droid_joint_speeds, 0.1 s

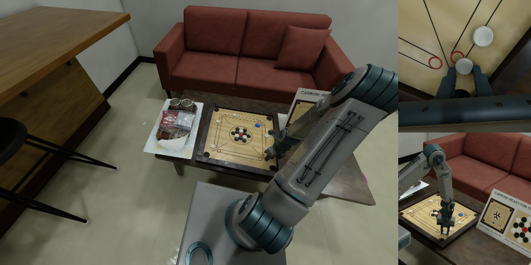R joints 28 43 6 124 -19 14 -40, 431 -154 511, -1 0 -100, 58 -82 0, 27. Torso joints 264. Base. Camera -6 167 1265, 56 13 -82, 23 -97 0

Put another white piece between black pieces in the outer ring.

[-0.19, -0.25, 0.12, -0.06, 0.13, 0.32, 0.15, 0.80, 0.001, 0.000, 0.000, 0.00]
